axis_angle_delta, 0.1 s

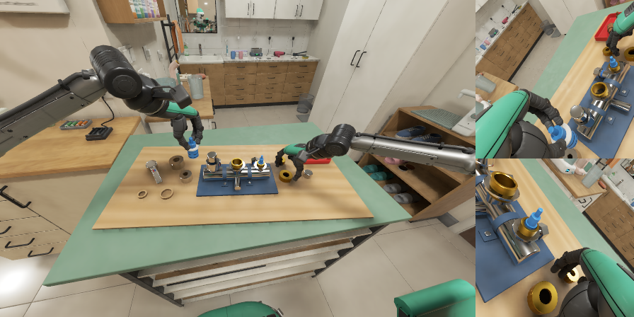R 485 -279 920, 0 0 -100, 94 33 0, 67, tips 14 6 124, 24 88 126, 6 88 125, -10 40 66, -21 39 60. L 499 36 1071, -1 0 -100, -81 59 0, 17, tips 15 -32 123, 24 -66 125, 6 -63 124, -10 -42 56, -22 -42 51. Base. Head -11 36. Camera 127 -17 1333, 73 -16 -67, -19 -98 2

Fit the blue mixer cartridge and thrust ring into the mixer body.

right gripper: 6.7; thumb: 0.0 0.0 0.0; index: 0.0 0.0 0.0; middle: 0.0 0.0 0.0; ring: 0.0 0.0 -0.1; little: 0.0 0.0 -0.1
left position: 0.6 -5.9 1.0; rotation: -0.73 -0.68 0.08 0.5; gripper: 0.2; thumb: 0.1 -1.4 -0.5; index: -0.1 0.9 -0.2; middle: 0.0 0.6 -0.2; ring: 0.0 0.0 0.0; little: 0.1 0.1 0.1
